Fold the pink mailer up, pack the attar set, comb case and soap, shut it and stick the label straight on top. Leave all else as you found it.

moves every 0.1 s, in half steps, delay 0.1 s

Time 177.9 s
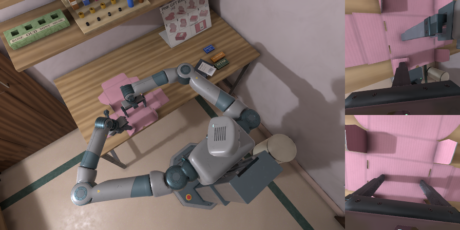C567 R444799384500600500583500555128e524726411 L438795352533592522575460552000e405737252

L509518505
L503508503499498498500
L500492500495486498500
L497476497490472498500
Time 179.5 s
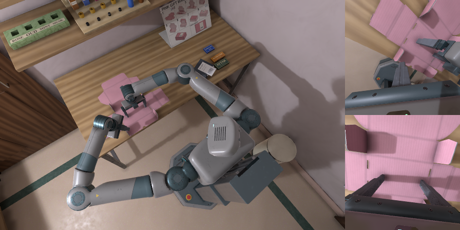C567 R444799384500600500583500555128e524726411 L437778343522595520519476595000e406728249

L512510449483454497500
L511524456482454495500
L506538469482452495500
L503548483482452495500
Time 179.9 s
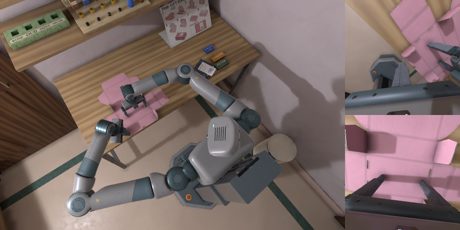C567 R444799384500600500583500555128e524726411 L439780335520597516494484599000e407728243

L499554494483452497500
L498554501484456499500
L498540501488468499500
hold
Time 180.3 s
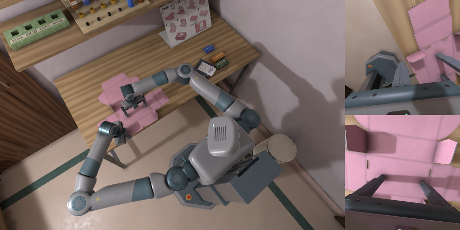C567 R444799384500600500583500555128e524726411 L438788334518598512469494595000e407730244

L498508501
hold
hold
L501500502
hold
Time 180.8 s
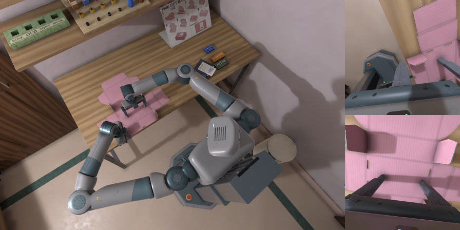C567 R444799384500600500583500555128e524726411 L438790334517598512464495593000e407731244

L500504504
L498510505500498500500
L497512508
L496510511
L494506511
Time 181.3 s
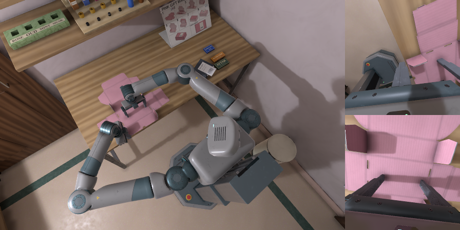C567 R444799384500600500583500555128e524726411 L438791335517598512464495593000e406731245

L492502512
L492492512
L491482515e498488514
L489472518
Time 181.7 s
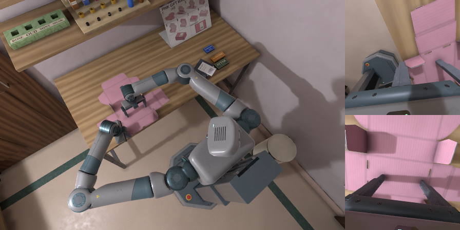C567 R444799384500600500583500555128e524726411 L437791337517598512464495593000e406731246

L485466525
L479464531
L475462538501500502500
L470466545
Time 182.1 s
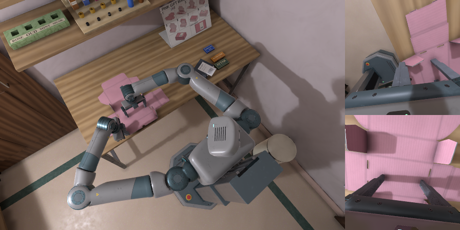C567 R444799384500600501583500555128e524726411 L435787340518598511464496593000e406729249

R504524498 L466472551
L463480554
L461490555
L461500555
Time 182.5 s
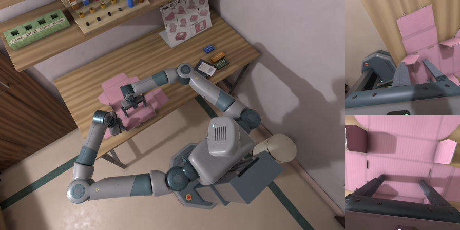C567 R444799384500600501583500555128e524726411 L430782347518598511464496593000e405727256

L462508552
L465516549e498498543
L470516545e498502538
L475486536e499490531
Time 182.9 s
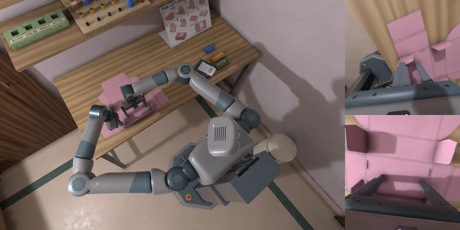C567 R444799384500600501583500555128e524726411 L424782354518598511464496593000e404727263

L476454533501500502540e501478535
L459442550501500502540
L438452572501500502540
L417476593500500500540
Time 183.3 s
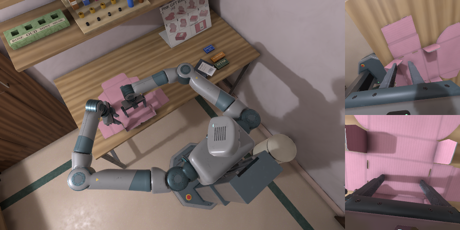C567 R444799384500600501583500555128e524726411 L419777361517598512464495593053e404725268

L409498603500500500540
L414530596501500502540
L427558581501500502532
L451578555
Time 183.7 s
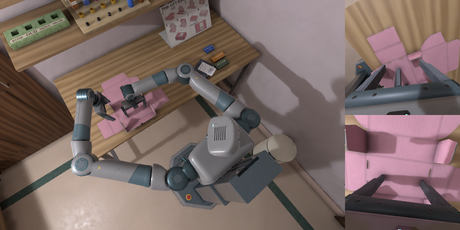C567 R444799384500600500583500555128e524726411 L406777375518598511464496593127e405724283

L470582531
L486562513
L495538504
hold
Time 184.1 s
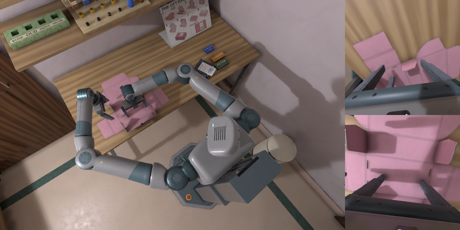C567 R444799384500600501583500555128e524726411 L401788381518598511464496593128e406729290

hold
hold
hold
L504508498
L506514493
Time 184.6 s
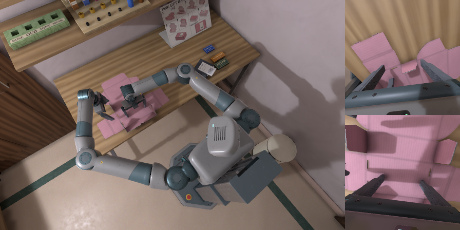C567 R444799384500600501583500555128e524726411 L401789381517598512464495593128e406730290

L510514489
L511508486e498496486
L511496486e498494486
L510482484
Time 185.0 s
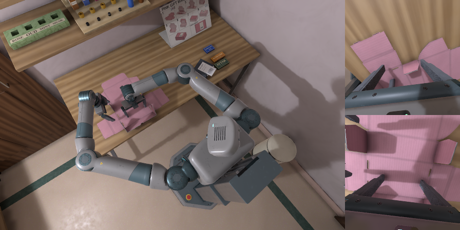C567 R444799384500600501583500555128e524726411 L402791379517598512464495593128e406731288

L513472481
L518466476
L523462470500500500500
L527462463
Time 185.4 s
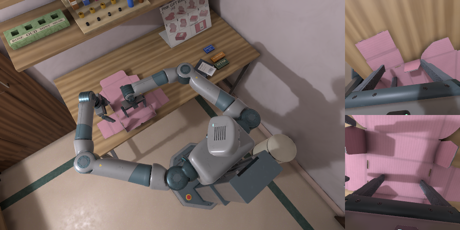C567 R444799384500600500583500555128e524726411 L404788377517598512464495593128e405729285

L533466456
L536472453
L538484448
L539492445
